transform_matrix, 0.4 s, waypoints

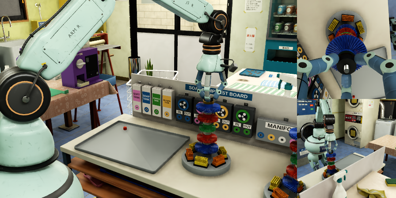R 515 -262 1019, -1 0 -100, -69 72 1, 31, tips 0 -23 147, 20 12 147, -22 12 147. Base. Camera -434 -653 1359, 78 53 -33, 56 -83 -2
matrix: -0.725 -0.689 -0.005 0.515 -0.689 0.725 0.004 -0.262 0.001 0.006 -1.000 1.019; gripper: 0.031; thumb: 0.000 -0.023 0.147; index: 0.020 0.012 0.147; middle: -0.022 0.012 0.147
base: 0.000 0.000 0.000

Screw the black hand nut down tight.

matrix: -0.997 -0.075 -0.002 0.515 -0.075 0.997 0.006 -0.263 0.001 0.006 -1.000 1.019; gripper: 0.012; thumb: 0.000 -0.011 0.142; index: 0.006 0.004 0.140; middle: -0.007 0.004 0.140
